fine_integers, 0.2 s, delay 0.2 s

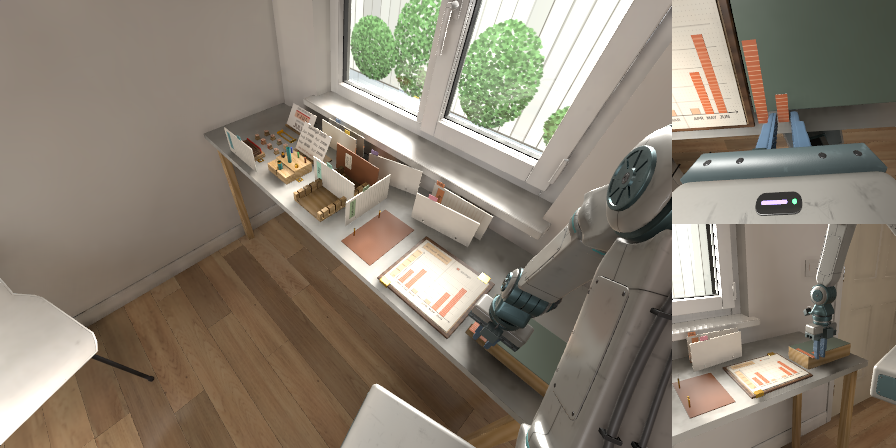R 417 48 819, 0 1 -100, -26 -96 -1, 19. Base. Camera -10 192 1540, 57 36 -74, 53 -85 0
41664,4831,81875,-31065,4178,-7,1857,0,0,0

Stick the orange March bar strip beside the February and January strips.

41669,4837,81886,-31064,4174,-10,1257,0,0,0
